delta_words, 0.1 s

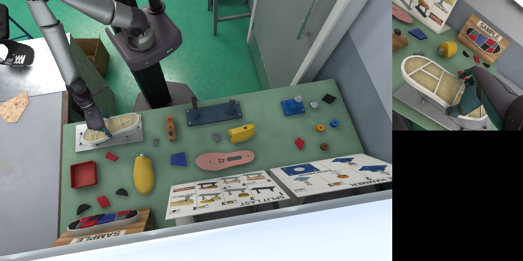R -463 1064 428, 14 99 3, 24 0 -97, 56, tips 15 -2 124, 15 94 125, 6 45 62, -10 42 56, -22 42 50. Base. Camera 1999, -5 93 35, 100 6 0

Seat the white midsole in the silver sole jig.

R left 14 down 7 near 1 tipnear 1 cw 1 tipleft 3 close 15t501529500i501471500m500500500r500500500l500500500 B500500500
